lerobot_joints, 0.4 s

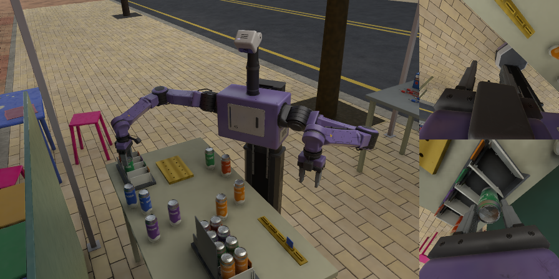R joints 113 85 62 92 60 102 -136, 459 -523 124, 0 0 -100, 93 36 0, 53. L joints 147 100 52 129 -30 -142 84, 350 390 227, 0 0 -100, -6 -100 0, 53. Torso joints 738. Base. Camera 1459 656 1057, -73 -48 -49, -52 85 -6
{"right_j1.pos": 113.3, "right_j2.pos": 84.6, "right_j3.pos": 61.9, "right_j4.pos": 92.0, "right_j5.pos": 59.9, "right_j6.pos": 102.4, "right_j7.pos": -136.4, "right_grip.pos": 56, "left_j1.pos": 146.5, "left_j2.pos": 100.1, "left_j3.pos": 52.4, "left_j4.pos": 128.8, "left_j5.pos": -29.8, "left_j6.pos": -141.5, "left_j7.pos": 84.3, "left_grip.pos": 56, "t1.pos": 737.8, "forward.pos": 0.0, "left.pos": 0.0, "turn_left.pos": 0.0}

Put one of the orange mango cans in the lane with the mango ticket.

{"right_j1.pos": 117.9, "right_j2.pos": 84.7, "right_j3.pos": 63.6, "right_j4.pos": 92.6, "right_j5.pos": 56.3, "right_j6.pos": 111.1, "right_j7.pos": -140.3, "right_grip.pos": 56, "left_j1.pos": 146.5, "left_j2.pos": 100.0, "left_j3.pos": 52.4, "left_j4.pos": 128.8, "left_j5.pos": -29.9, "left_j6.pos": -141.5, "left_j7.pos": 84.3, "left_grip.pos": 56, "t1.pos": 737.8, "forward.pos": 0.1, "left.pos": 0.0, "turn_left.pos": 0.0}
